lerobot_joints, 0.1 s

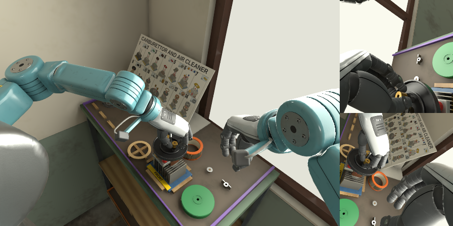R joints 141 63 -92 109 111 -77 9, 478 -239 265, 0 0 -100, 76 65 0, 22, tips 15 28 125, 24 65 125, 7 66 126. L joints 117 14 -85 98 78 -64 22, 522 -74 167, 23 7 -97, -44 90 -4, 8, tips 19 -36 124, 24 -59 124, 5 -60 125. Torso joints 196. Base. Camera 160 -263 620, 67 38 -64, 52 -85 4
{"right_j1.pos": 140.5, "right_j2.pos": 63.4, "right_j3.pos": -92.4, "right_j4.pos": 109.1, "right_j5.pos": 111.0, "right_j6.pos": -76.6, "right_j7.pos": 9.5, "right_grip.pos": 23, "right_thumb_x.pos": 15.0, "right_thumb_y.pos": 28.1, "right_thumb_z.pos": 124.8, "right_index_x.pos": 24.0, "right_index_y.pos": 65.2, "right_index_z.pos": 125.3, "right_middle_x.pos": 6.6, "right_middle_y.pos": 65.6, "right_middle_z.pos": 125.8, "left_j1.pos": 117.2, "left_j2.pos": 14.0, "left_j3.pos": -85.1, "left_j4.pos": 97.8, "left_j5.pos": 77.5, "left_j6.pos": -64.1, "left_j7.pos": 22.1, "left_grip.pos": 9, "left_thumb_x.pos": 19.5, "left_thumb_y.pos": -36.1, "left_thumb_z.pos": 123.6, "left_index_x.pos": 23.8, "left_index_y.pos": -58.8, "left_index_z.pos": 124.2, "left_middle_x.pos": 5.2, "left_middle_y.pos": -60.3, "left_middle_z.pos": 124.5, "t1.pos": 196.5, "forward.pos": 0.0, "left.pos": 0.0, "turn_left.pos": 0.0}

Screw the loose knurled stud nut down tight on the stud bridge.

{"right_j1.pos": 140.5, "right_j2.pos": 63.5, "right_j3.pos": -92.4, "right_j4.pos": 109.1, "right_j5.pos": 111.0, "right_j6.pos": -76.6, "right_j7.pos": 9.4, "right_grip.pos": 24, "right_thumb_x.pos": 15.2, "right_thumb_y.pos": 28.1, "right_thumb_z.pos": 124.8, "right_index_x.pos": 24.0, "right_index_y.pos": 65.1, "right_index_z.pos": 125.4, "right_middle_x.pos": 6.6, "right_middle_y.pos": 65.5, "right_middle_z.pos": 125.8, "left_j1.pos": 121.8, "left_j2.pos": 6.6, "left_j3.pos": -88.6, "left_j4.pos": 96.9, "left_j5.pos": 69.0, "left_j6.pos": -77.7, "left_j7.pos": 52.8, "left_grip.pos": 10, "left_thumb_x.pos": 18.4, "left_thumb_y.pos": -36.7, "left_thumb_z.pos": 122.7, "left_index_x.pos": 23.2, "left_index_y.pos": -59.6, "left_index_z.pos": 124.0, "left_middle_x.pos": 5.4, "left_middle_y.pos": -60.9, "left_middle_z.pos": 124.2, "t1.pos": 196.5, "forward.pos": 0.1, "left.pos": 0.1, "turn_left.pos": 0.0}
